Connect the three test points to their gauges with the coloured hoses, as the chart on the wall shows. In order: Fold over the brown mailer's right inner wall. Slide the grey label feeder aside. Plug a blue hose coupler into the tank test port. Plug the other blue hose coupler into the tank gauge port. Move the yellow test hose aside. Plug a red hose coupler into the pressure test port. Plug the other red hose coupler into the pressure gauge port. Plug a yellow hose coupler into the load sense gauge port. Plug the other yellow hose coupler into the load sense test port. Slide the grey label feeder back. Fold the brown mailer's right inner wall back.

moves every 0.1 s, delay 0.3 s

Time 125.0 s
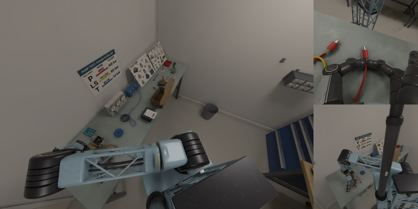C553 R405743281565571473474487404001t500488657i530619661m500513660r470623659e414600259

R501492499t500505497i500498502m500491495
R501484501i500496502m500490494r500492506
R502477507501503501500t500506497i500497502m500489494r500492506
R504474515500507502500i500497502r500492505
R507475528498512504500t500504498i500493504m500492496r500492505
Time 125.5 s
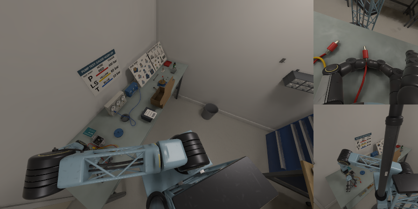C553 R405741281565571473474487404001t500488657i530614666m500512660r470617663e415598259

R510479539497517505500t500505497i500492505m500491495r500492505
R512483548497523506500t500506497i500493504m500489494r500492505
R514486554498526507500t500505498i500493504m500491496r500492505
R516487557499527508500t500505497m500490495r500494503
R517487556499527508500t500507496i500495502m500488493
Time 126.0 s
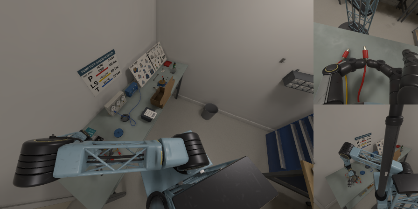C553 R407729291555574462459484410001t500488657i530605671m500512660r470606671e417585268

R516488555499527507500t500506497m500490494
R515491555499528506500t500505497i500497501m500491495r500497501
R516494555499528506500i500497501
R516495554499528506500t500506497m500489494
R516497553500528505500t500507496m500487493
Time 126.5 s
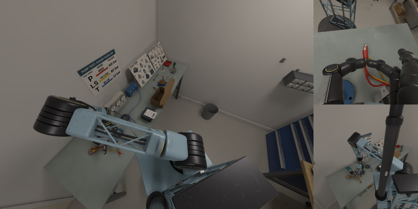C553 R414722320520578441424474440001t500488658i530597675m500512660r470597675e423573299

R515499552500528505500t500509495m500486491
R516500551499528504500t500510494m500484490
R515499551499527504500t500511494m500482489
R515500549499527503500t500511493m500481488
R515500548499528503500
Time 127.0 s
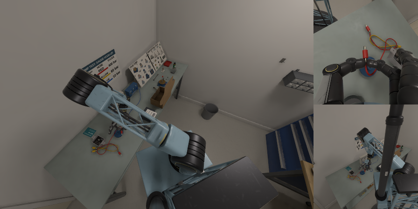C553 R421720348481578440407466485001t500488658i530595676m500512660r470595676e433570327

R514500548499527502500t500512493
R514499548499527502500
R513500547499527502500
R513500546498527502500
R513500546498527502500e516503519
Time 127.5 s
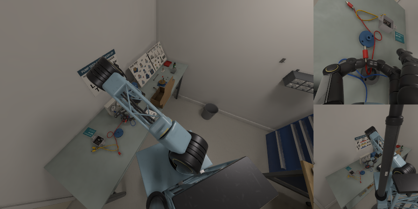C553 R428720375450574456414461533001t500488658i530594676m500512660r470595676e445571347

R512499546498527501500
R511499546497527501500
R511500546497527501500
R512502546496527501500
R511503546496527501500e509504511
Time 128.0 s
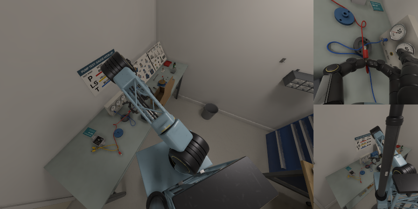C553 R435720401433572483441462571001t500488658i530594676m500512661r470595676e455571359

R510504546496527501500e507506510
R510507547496527501500e507507510
R511509547495528501500e507508510
R510510547495528502500e506509509
R509510547495527502500e505510509
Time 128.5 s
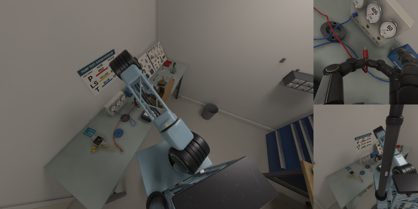C553 R441721427430570511483468593001t500488658i530594676m500512661r470595676e462573367

R509510548494527502500e504510508
R507510546494526502500
R504510542495523502500
R496510534497517501500
R490511527498512501500e495515503
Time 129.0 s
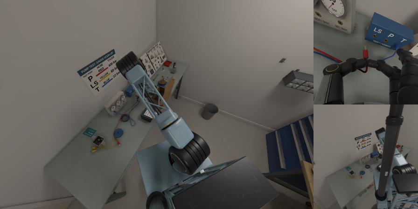C553 R447727453440571536532480593001t500488658i530594676m500512661r470595676e466578373

R486510517499507500500
R485507510
R488504505
R493501502t500509495i500499501m500485491r500499500
R496500501t500505497m500490495r500498501
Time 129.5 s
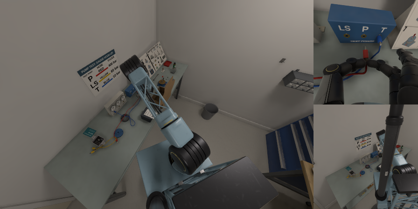C553 R446732470450573547557487581001t500488658i530594676m500512661r470595676e468585376

Rr500499500
hold
Rr500501500
hold
hold
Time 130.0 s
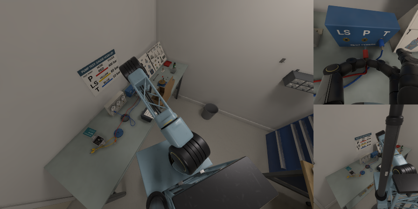C553 R442734472450573548558486581001t500488658i530594677m500512661r470593677e466587376

R498499502
R495499504500499501500
R492499505500498500500
R491500506
R491499505
R493500504
R496500502
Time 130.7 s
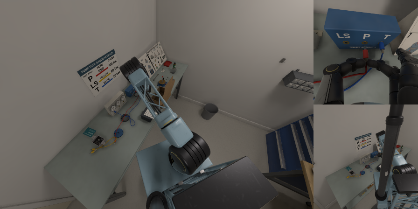C553 R440733474450573547556486582001t500488658i530594677m500512661r470594677e467587377

R497500501
hold
Rt500507496i500501499m500488493
Rt500508495m500486492
Rt500509495m500484491
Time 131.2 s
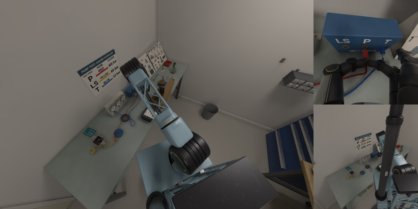C553 R437733475450573547556486582001t500488658i530594677m500512661r470594677e467588377

R499500501501499501500t500512493i500502499m500480488r500501499
R499500500503499505500t500517488m500473480
R498499500506498509500i500501500m500472480e499511503
R498499500508498511500t500516489i500499501m500473481r500499500
R498499500508498511500t500514491i500498501m500477485r500498501
R499499501508498511500t500515490m500475483r500499501
R498499501507498511500t500517488m500472480
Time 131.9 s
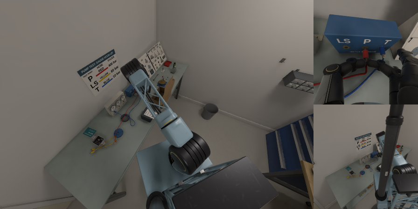C553 R437733475444567549556487582001t500488658i530596676m500512661r470595676e467590378

R496499502505499508500
R494499503i500501500m500471479
R492499503
R491498503
R490498504e494501496
